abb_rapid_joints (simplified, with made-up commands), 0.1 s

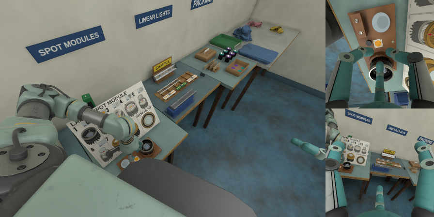R joints 16 29 31 132 -105 102 -131, 386 -219 485, 43 90 -8, 87 -44 -22, 142, tips 0 -82 147, 71 41 147, -71 41 147. L joints 55 63 -102 132 72 -85 14, 271 282 92, -1 0 -100, -1 100 0, 30, tips 0 23 146, 20 -11 147, -20 -11 147. Torso joints 486. Base. Head 25 50. Camera 94 33 757, 58 27 -77, 42 -91 0
T_ROB_R: MoveAbsJ [16.1,29.1,31.3,132.0,-105.4,102.4,-130.6], v10, fine, tool0;
T_ROB_R: g_MoveTo 142.1;
T_ROB_R: Set_thumb [0.0,-81.8,146.7];
T_ROB_R: Set_index [70.7,40.8,146.7];
T_ROB_R: Set_middle [-70.7,40.8,146.7];
T_ROB_L: MoveAbsJ [55.2,62.9,-101.7,132.2,72.4,-84.9,13.6], v10, fine, tool0;
T_ROB_L: g_MoveTo 29.8;
T_ROB_L: Set_thumb [0.0,22.8,146.5];
T_ROB_L: Set_index [20.1,-11.1,146.6];
T_ROB_L: Set_middle [-20.1,-11.2,146.6];
Set_torso [486.1];
Set_base [0.0,0.0,0.0];
Set_head [25.1,50.0];

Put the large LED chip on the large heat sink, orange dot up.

T_ROB_L: MoveAbsJ [55.5,62.6,-102.7,131.9,71.5,-83.7,0.6], v40, fine, tool0;
T_ROB_L: g_MoveTo 30.2;
T_ROB_L: Set_thumb [0.0,22.8,146.4];
T_ROB_L: Set_index [20.4,-11.2,146.7];
T_ROB_L: Set_middle [-20.4,-11.3,146.7];
Set_base [0.0,-0.1,0.0];
